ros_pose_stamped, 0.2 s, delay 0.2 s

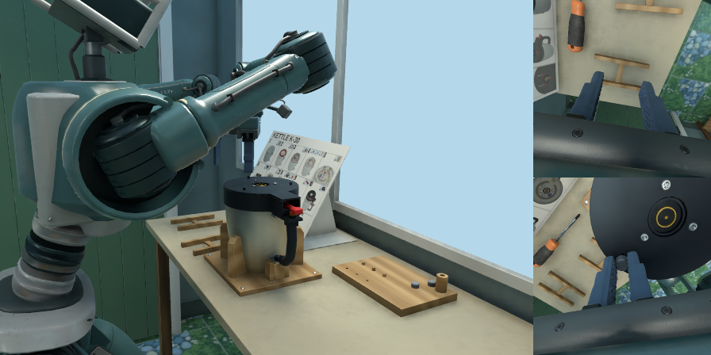R 368 99 1010, 0 0 -100, -49 -87 0, 15. L 347 333 985, 0 1 -100, -100 1 0, 43. Base. Camera -63 -829 1207, 45 87 -21, 89 -46 1
right_pose: {position: {x: 0.3677, y: 0.0993, z: 1.0103}, orientation: {x: 0.967, y: -0.254, z: 0.000, w: 0.000}}
right_gripper: {position: 0.0148}
left_pose: {position: {x: 0.3472, y: 0.3328, z: 0.9851}, orientation: {x: -0.705, y: 0.709, z: 0.004, w: 0.002}}
left_gripper: {position: 0.0433}
base: {forward: 0.0000, left: 0.0000, turn_left: 0.000}

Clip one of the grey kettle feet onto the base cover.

right_pose: {position: {x: 0.3671, y: 0.0984, z: 1.0008}, orientation: {x: 0.969, y: -0.245, z: 0.000, w: 0.000}}
right_gripper: {position: 0.0000}
base: {forward: -0.0002, left: -0.0001, turn_left: 0.000}
